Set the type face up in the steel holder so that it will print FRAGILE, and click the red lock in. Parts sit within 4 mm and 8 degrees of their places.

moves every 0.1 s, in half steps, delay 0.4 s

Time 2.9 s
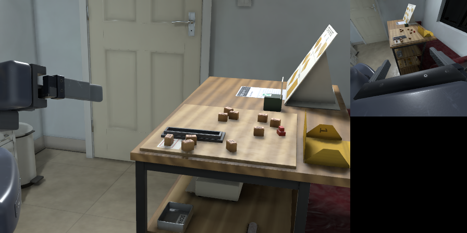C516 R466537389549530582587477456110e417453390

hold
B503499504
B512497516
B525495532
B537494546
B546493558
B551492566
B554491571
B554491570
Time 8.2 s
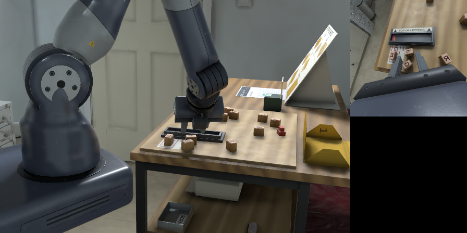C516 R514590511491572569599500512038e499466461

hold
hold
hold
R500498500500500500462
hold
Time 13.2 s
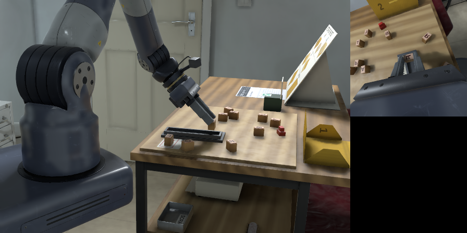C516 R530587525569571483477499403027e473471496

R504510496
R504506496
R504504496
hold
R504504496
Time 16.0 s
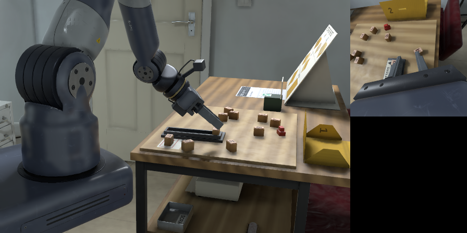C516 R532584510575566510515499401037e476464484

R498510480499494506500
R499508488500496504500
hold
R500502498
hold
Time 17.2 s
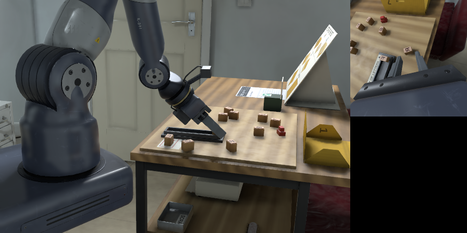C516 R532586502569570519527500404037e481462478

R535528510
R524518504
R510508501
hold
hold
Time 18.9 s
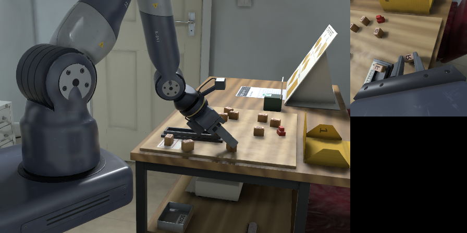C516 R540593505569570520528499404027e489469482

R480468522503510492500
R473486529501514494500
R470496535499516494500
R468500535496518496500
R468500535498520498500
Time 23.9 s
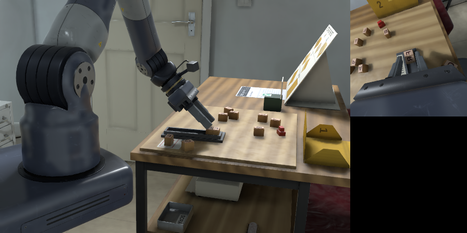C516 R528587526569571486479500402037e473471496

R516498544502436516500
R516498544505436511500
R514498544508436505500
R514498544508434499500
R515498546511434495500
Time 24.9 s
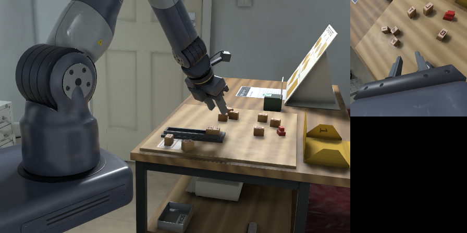C516 R536585549535578551576508436037e486468483

R508508523514468485500
R506508517509478491500
R503504508507486495500
R500502502
hold
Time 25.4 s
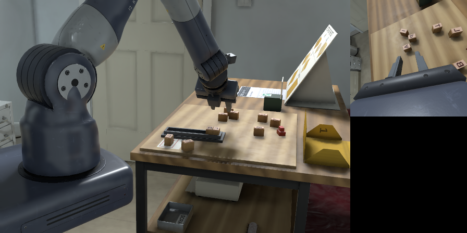C516 R538586556521568571595503469037e494473484

R500498498500500500500
R500498498
hold
hold
R500504504
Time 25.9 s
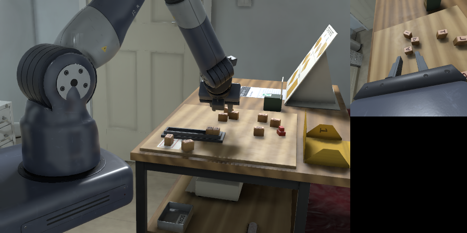C516 R539587558517564575597501477037e498476485

R501510512
R503518524502502500500
R504522535502504498500
R504524535
R507520529
R506514521
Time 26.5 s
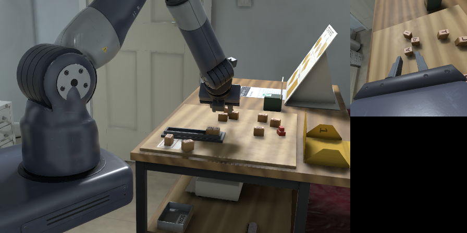C516 R539589561517564575597501477037e498477486

R503506510
hold
hold
hold
hold
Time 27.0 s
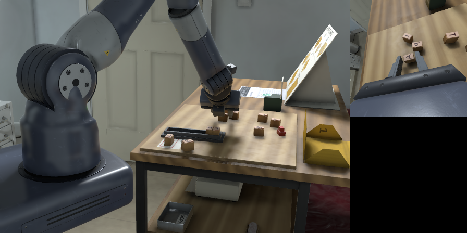C516 R541595569519564575597500476037e500485493

hold
hold
R498496498
hold
hold
hold
R500498498500500500463
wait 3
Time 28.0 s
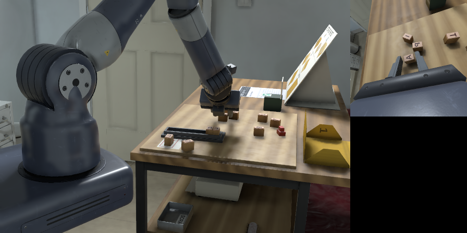C516 R541594569519563575597500476037e500484493

R498496498
R498488498
R498472498
R498454496502502500500
R495446487500510502500
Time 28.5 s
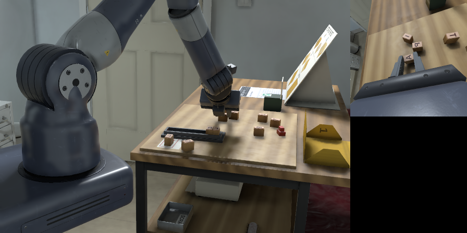C516 R541594569519564575597500476027e500484493

R488448477495522508500
R481462468491532511500
R480480462486540515500
R478494460484544516500
R476498455484550514500
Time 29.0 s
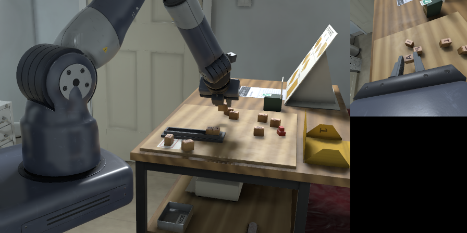C516 R540583566523565573595502468027e494475488

R471498447487558513500
R468500442487564511500
R468502442489564505500
R468504440492566499500
R470502441495566493500
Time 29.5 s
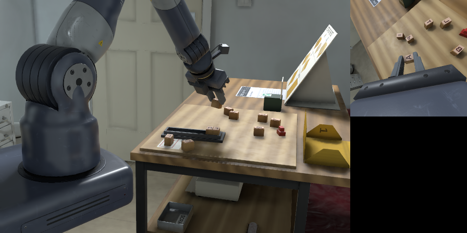C516 R535581556539576552575507434027e484468486

R470500443495564487500
R472502443496560483500
R473504447498554480500
R477508453498546478500
R482508464498534482500
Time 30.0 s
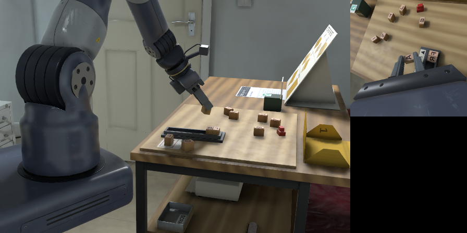C516 R526581541560578516523502403027e472465487

R487510472497524486500
R494508483497514490500
R497504492498508496500
hold
R500498496500500500500
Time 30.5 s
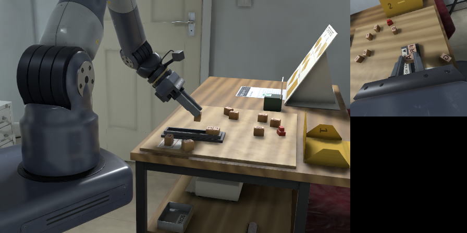C516 R520582529574566486482500402027e466469496

hold
hold
hold
hold
R500500498
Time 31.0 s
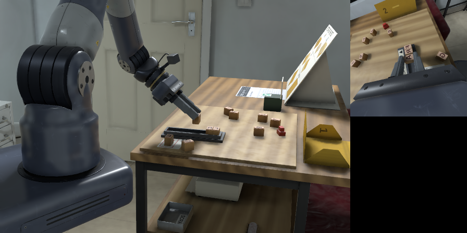C516 R519583527575563481477499403027e465471499

hold
hold
R500500498
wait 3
R504502498
R508504497
R515510495
R519516494502500498500
R517520494
R511522495
R504520498
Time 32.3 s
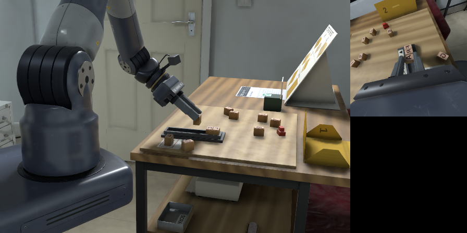C516 R520584527575563481477499403027e466472500

R500518498
R502512498
R504510498
R504508496
hold
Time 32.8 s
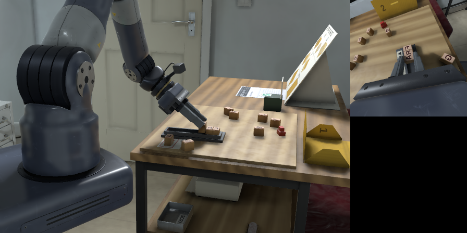C516 R523590527576562482477500403027e469476504

R502502496
hold
hold
R502502498500500500510
hold
hold
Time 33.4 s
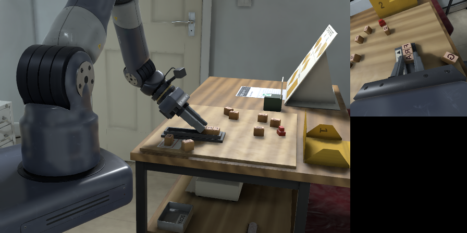C516 R524592527576562482477500403027e469478504

hold
R500496498
R500492498
R500484496
R498474496502498500500
R497472494500486502500
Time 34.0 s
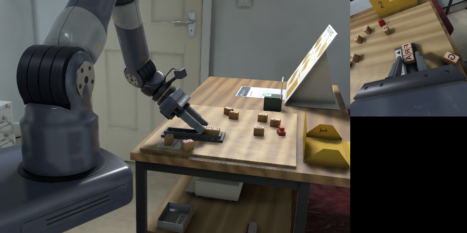C516 R524592527576562482477500403037e470478505

R495476489497470506500
R494484483493454511500
R490492479488440517500
R488496477486434519500
R487498474486436519500
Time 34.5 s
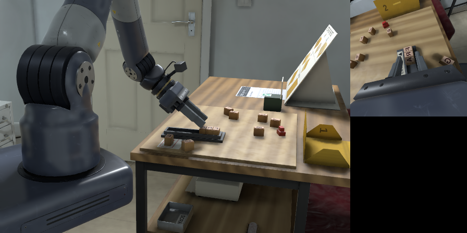C516 R524587526576563487484499401037e469474501

R485500474486438519500
R487500474486440519500
R487498474486442519500
R486498476486442517500
R488500481487448513500
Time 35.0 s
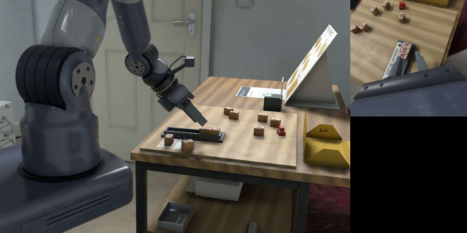C516 R520586520560577522545490411037e471461481

R491500485489464509500
R497500492493480505500
R498500496498492502500
hold
hold
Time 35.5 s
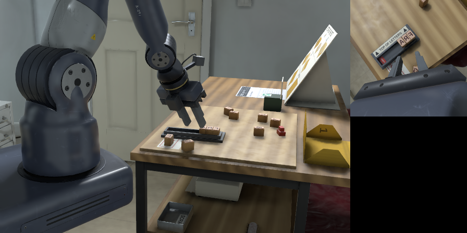C516 R517586515536587535581489442037e474457470

R502500500500500500500
hold
hold
R500500498503502508500
R498500496504500517500
R497500492500490516500
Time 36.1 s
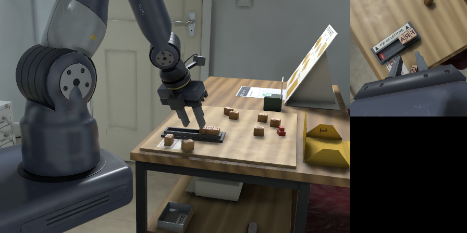C516 R517586514533588535584489447037e475457469

R493500487495476514500
R490500483489460511500
R488502479481446506500
R488504479476438502500
R490506481472432499500
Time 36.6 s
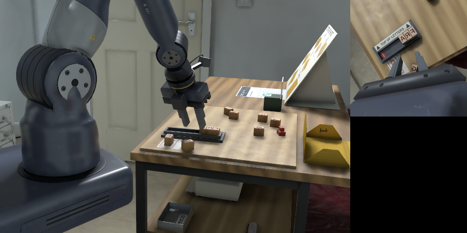C516 R516586514524590537586498449037e477457467

R490506481470432497500
R490506483468434495500
R491504485472444495500
R495504489476456498500
R497504492482470498500
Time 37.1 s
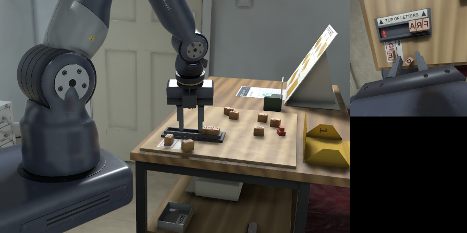C516 R513587508502597523600497505037e480457467

R498502496490482499500
R498500498496492500500
hold
hold
hold
